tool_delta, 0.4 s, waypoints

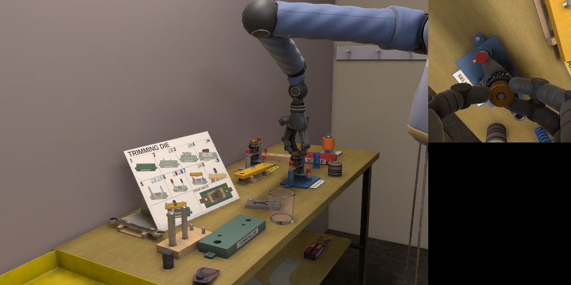R 327 454 1783, 0 100 2, -35 -2 93, 23, tips 0 -24 158, 15 21 159, -15 23 160. Base. Camera 573, -1 22 98, 100 3 0

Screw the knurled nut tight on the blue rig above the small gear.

R501501500500498586485t500506498i500496499m500494498 B500500500
